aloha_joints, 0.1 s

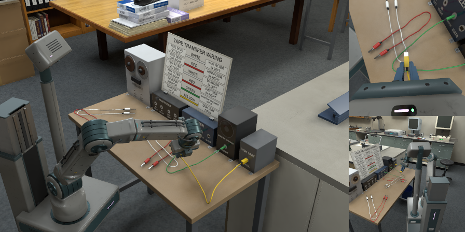R joints 18 33 62 91 1 75 -96, 444 289 77, -36 35 -86, 70 72 0, 13. Torso joints 294. Base. Camera 976 -922 1086, -36 77 -53, 91 41 -1
[0.317, 0.576, 1.089, 1.590, 0.022, 1.309, -1.671, 0.12, 0.294, 0.000, 0.000, 0.000]

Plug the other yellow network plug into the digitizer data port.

[0.293, 0.503, 1.046, 1.651, 0.098, 1.135, -1.458, 0.00, 0.294, 0.000, 0.000, 0.000]
